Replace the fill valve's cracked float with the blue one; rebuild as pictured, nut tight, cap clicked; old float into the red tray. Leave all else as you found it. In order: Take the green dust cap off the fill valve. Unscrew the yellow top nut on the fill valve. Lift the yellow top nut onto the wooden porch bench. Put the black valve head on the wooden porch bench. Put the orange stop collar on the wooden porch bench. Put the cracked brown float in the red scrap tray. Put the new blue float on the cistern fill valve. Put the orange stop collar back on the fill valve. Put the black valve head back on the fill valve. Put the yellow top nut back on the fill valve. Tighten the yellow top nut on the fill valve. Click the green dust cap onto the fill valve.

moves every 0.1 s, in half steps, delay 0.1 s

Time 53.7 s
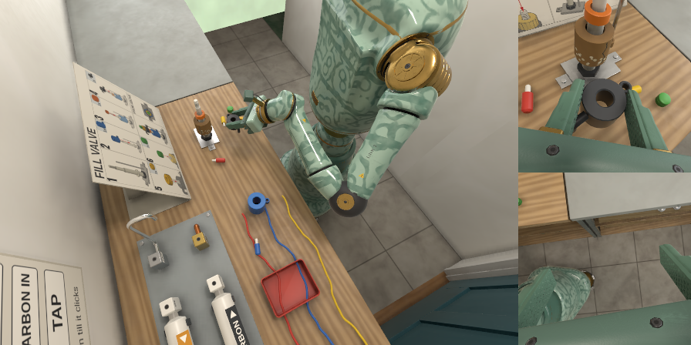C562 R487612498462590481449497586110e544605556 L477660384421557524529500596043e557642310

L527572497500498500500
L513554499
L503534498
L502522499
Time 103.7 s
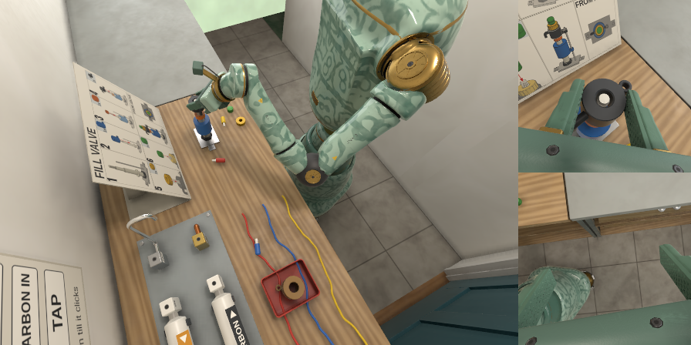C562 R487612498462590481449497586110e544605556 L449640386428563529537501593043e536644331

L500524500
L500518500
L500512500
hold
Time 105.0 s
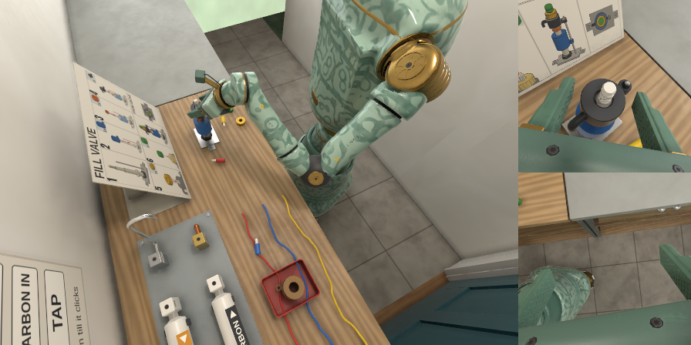C562 R487612498462590481449497586110e544605556 L450645386428563529537501593062e538646331

L533470496501494494500
L534486502503486486500
L534504509504478481500e488506526
L535518514507472477500
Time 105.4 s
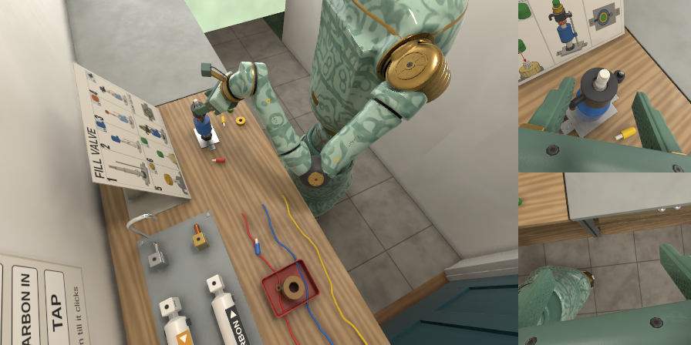C562 R487612498462590481449497586110e544605556 L456639385429566525531497595062e538645330

L535526518506470475500
L536530520505470473500
L538538523505470473500
L537544524506470475490
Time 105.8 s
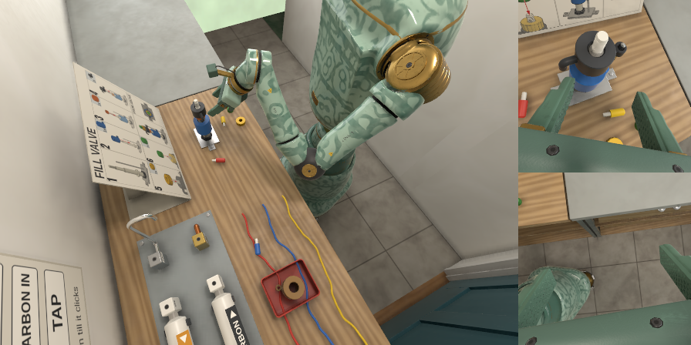C562 R487612498462590481449496586110e544605556 L464645389438577513509490599062e535647338

L530540521506472475500e500516549
L524532516506474475500e499512550
L520528513506472475500e492504540
L519528514506472475500e481488515
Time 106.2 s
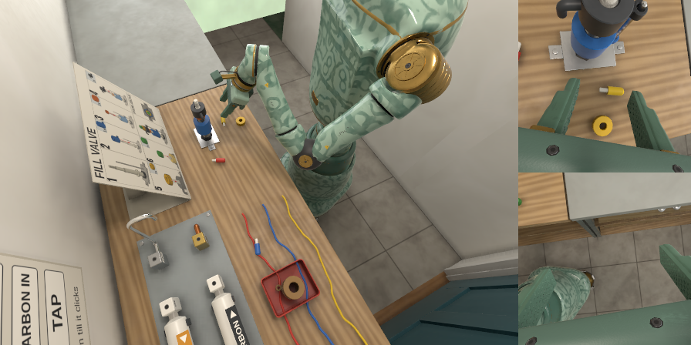C562 R487612498462590481449496586110e544605556 L470653393451587505486486598052e535650348

L519530514506472475500e471472488
L520530513506470475500e466458472
L521530515506470475500e465452470
L522530517507470474500e464450473
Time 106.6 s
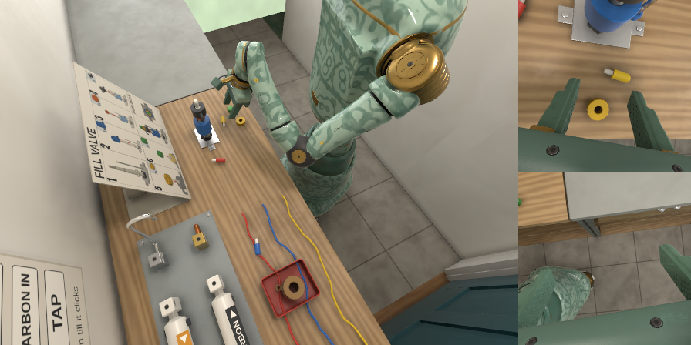C562 R487612498462590481449496586110e544605556 L474659396466594499463488592052e530645347

L522532517507470474500e467452478
L521534518507470474500e476464492
L521534518507472474500e485482507
L522534519506472475500e492496514
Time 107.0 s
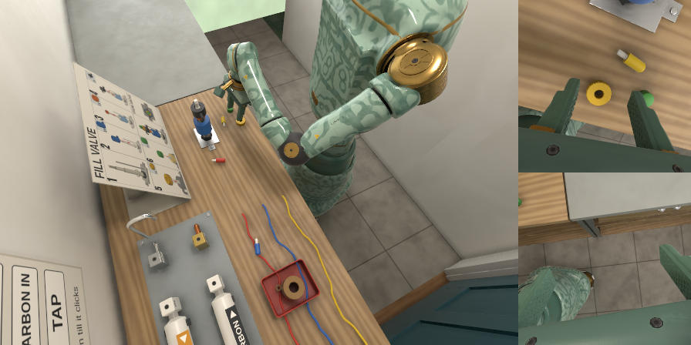C562 R487612498462590481449496586110e544605556 L478666400484599498442493581052e524636343

L521530518505476478500
L517522515505480482500
L508512509504488491500
hold
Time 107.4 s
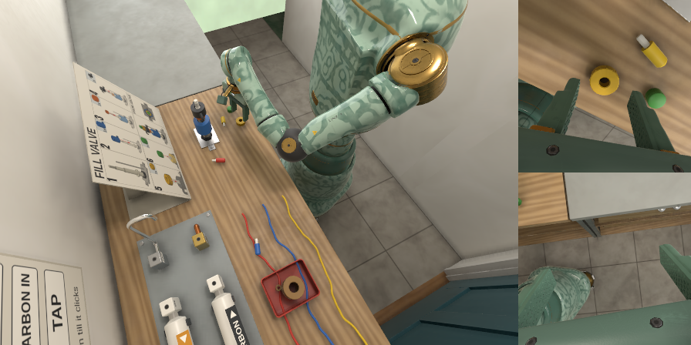C562 R487612498462590481449497586110e544605556 L482672403499600500428500570052e523636346

hold
hold
L502508499500486500500
L503518501502470499500
L501522502502462499500
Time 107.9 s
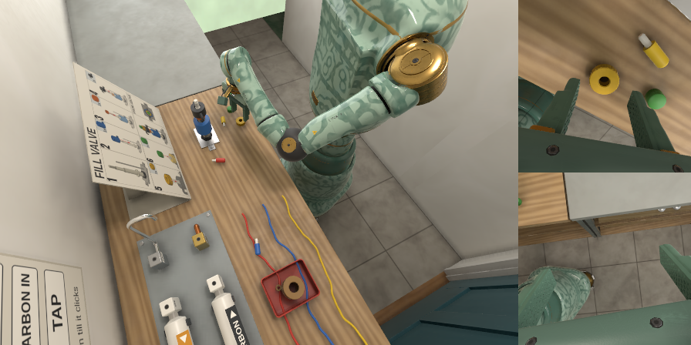C562 R487612498462590481449497586110e544605556 L482673403500600500426500567052e523636346

L500520500500462500500
L500520500500464500500e508512505
L500522500500466500500
L501526502500478500500
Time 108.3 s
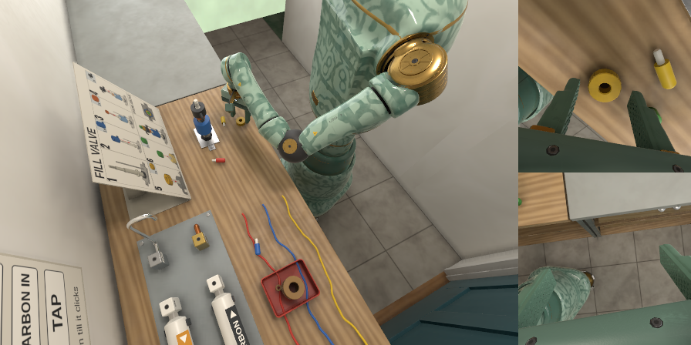C562 R487612498462590481449497586110e544605556 L482678403500600500410500544052e524638346

L503528501500490500500
L500518500
hold
L500500500
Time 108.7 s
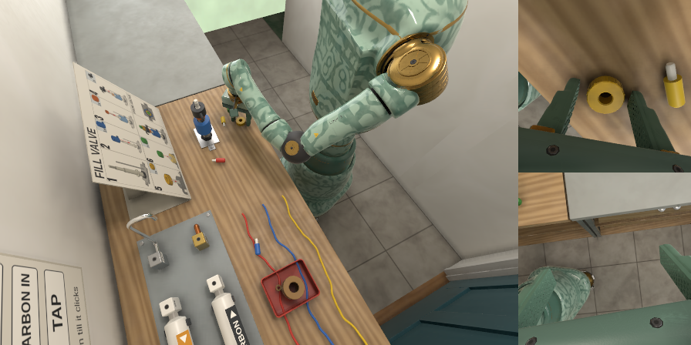C562 R487612498462590481449497586110e544605556 L482683403500600500406500534052e526641347

L502500499500500500460
L502500499500500500460
L500500500500500500464
hold
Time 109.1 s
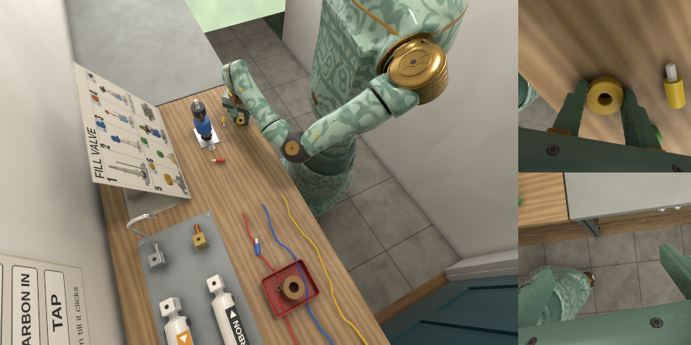C562 R487612498462590481449497586110e544605556 L482683403500600500406500534035e526641347

hold
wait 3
L500478500
L497454499501496502500
L490440495500484500500
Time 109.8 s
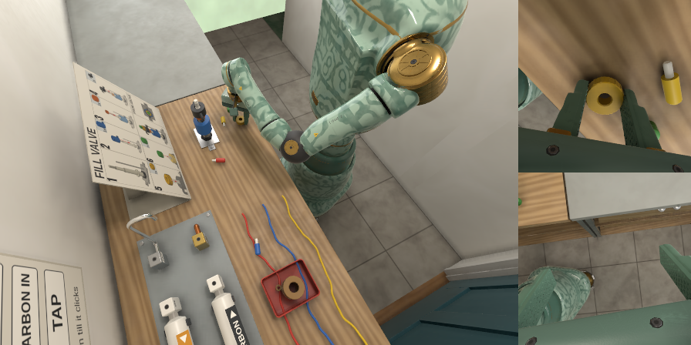C562 R487612498462590481449497586110e544605556 L482680403500600500406500534035e525640347

L483438492502472499500
L477438491500466500500e473454491
L477438491500464500500
L477438491500464500500
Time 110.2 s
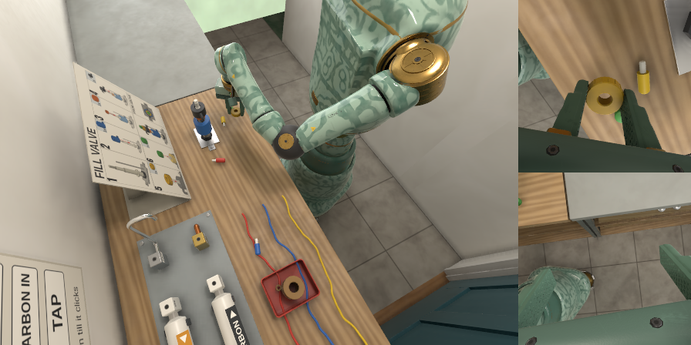C562 R487612498462590481449497586110e544605556 L478667402500600500401500514035e520631344

L476438489502464499500
L476438489502464499500
L476438489500464500500
L475440490500464500500
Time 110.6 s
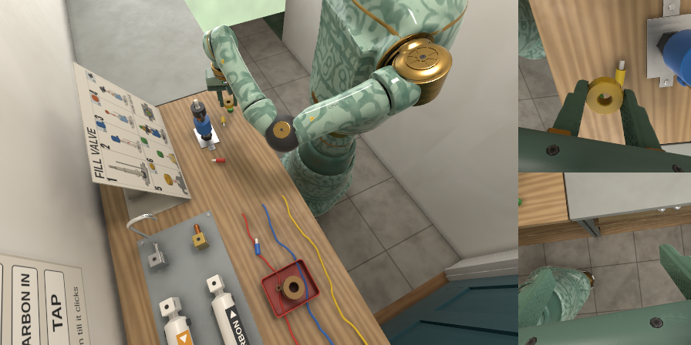C562 R487612498462590481449497586110e544605556 L473654400500600500401500487035e514618342

L474444488500464500500e485450502
L472448489500464500500e489456505
L471454488500464500500
L467458485500464500500
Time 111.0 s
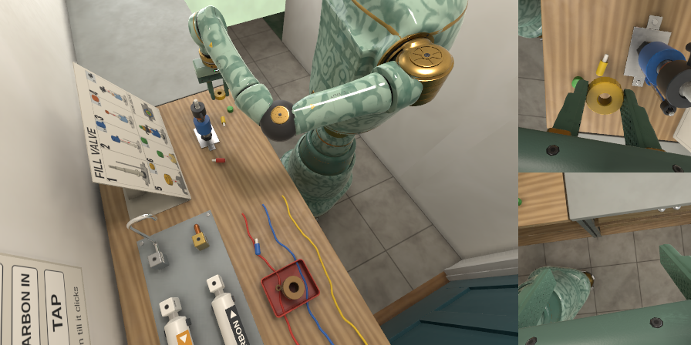C562 R487612498462590481449496586110e544605556 L467643397500600500408500461035e511607342

L464462485500466500500
L458466482500466500500
L452472481501464502500
L448478478501464502500
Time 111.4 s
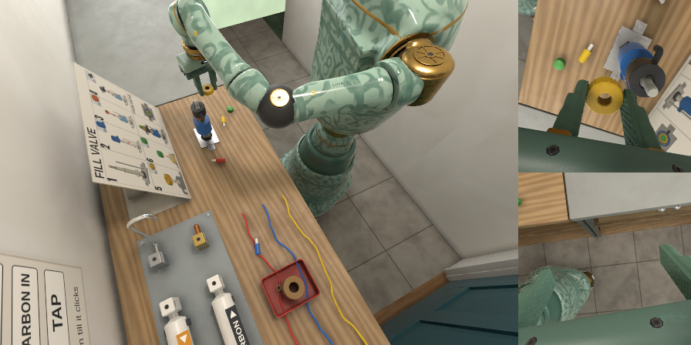C562 R487612498462590481449496586110e544605556 L458635394501600500421500439035e509598345

L448484478501466502500
L454490479501470502500
L464496485498478501500
L480498491
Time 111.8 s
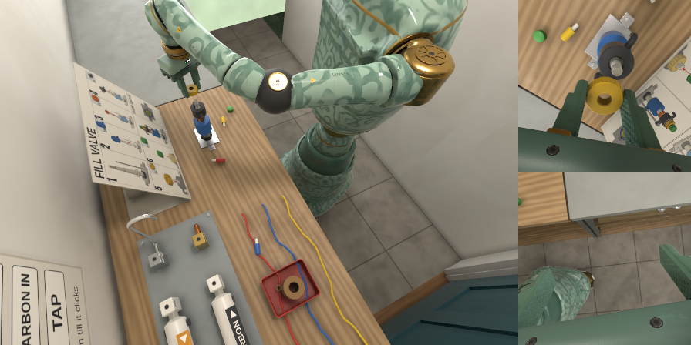C562 R487612498462590481449496586110e544605556 L448632389500600501438501422035e508593350

L493500497499498503500
hold
L502500499500500500500
hold
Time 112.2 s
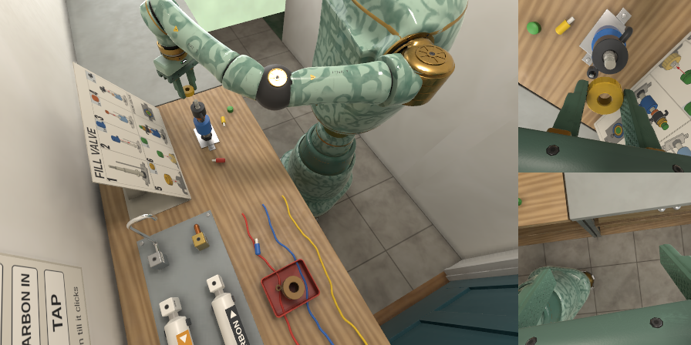C562 R487612498462590481449496586110e544605556 L446632388499600500440500420035e508592352

hold
hold
hold
L518496487500498500500
L533498477
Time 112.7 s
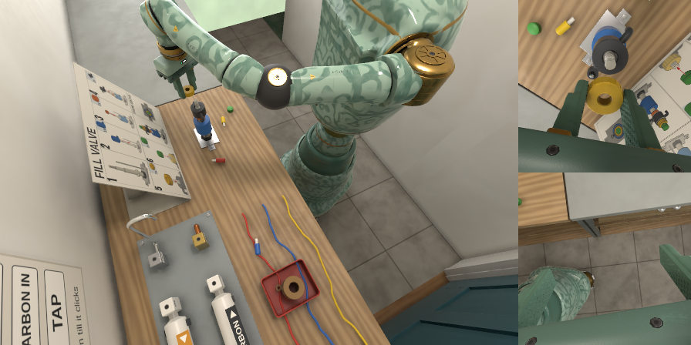C562 R487612498462590481449497586110e544605556 L446632389500600500440500420035e508592353

L530508476
L518520487
L508522497
L503520501
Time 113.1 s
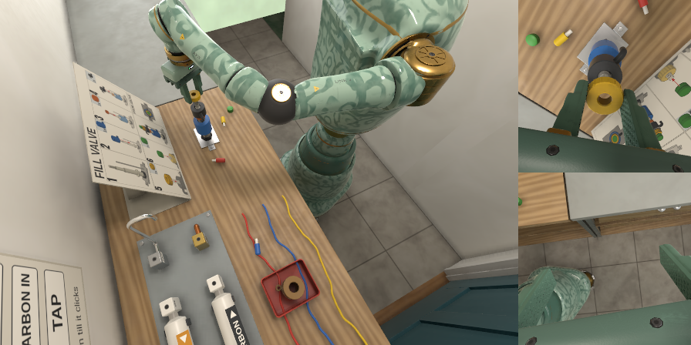C562 R488612498462590481449497586110e544605556 L451634385500600500441500420035e509595344

L500520500
L501522497e501522502
L502524499
L502518499
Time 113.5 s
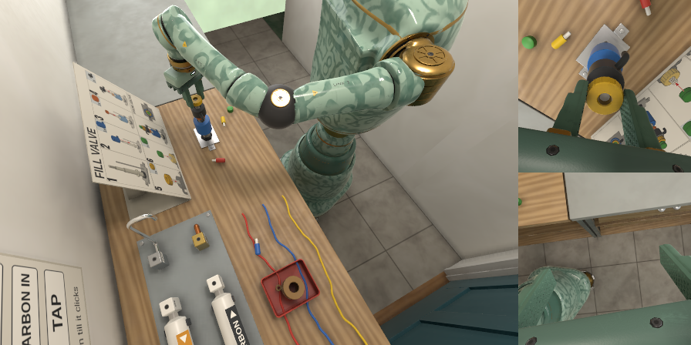C562 R487612498462590481449497586110e544605556 L451639385500600500441500420035e510598344

L502508499
hold
hold
hold
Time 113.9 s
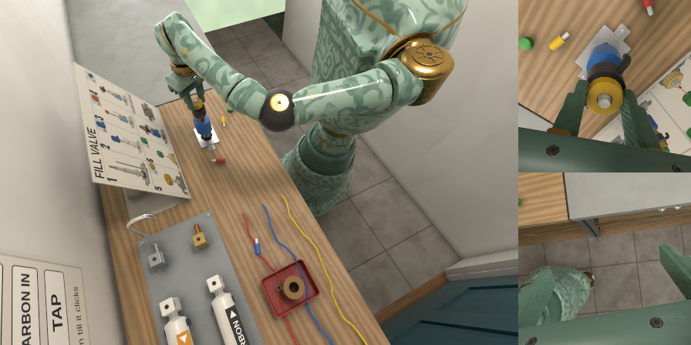C562 R487612498462590481449497586110e544605556 L451641385500600500441500420035e510600344

L502500499
L502502499
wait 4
L502500499500508500500
L502500499500546500500
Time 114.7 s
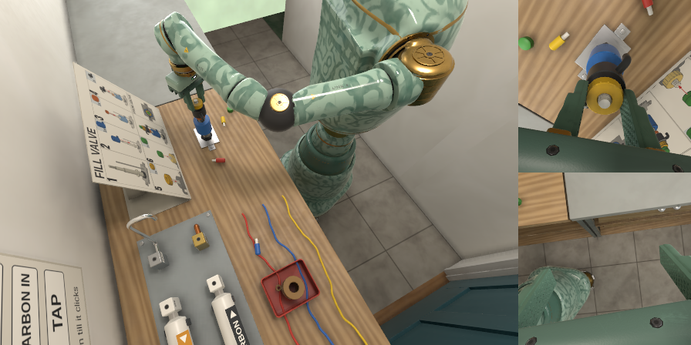C562 R487612498462590481449497586110e544605556 L451641385500600500440500420035e510600344

L502500499500588500500
L502500499500608500500
L502500499498612501500
L502500499498612501500e501526513
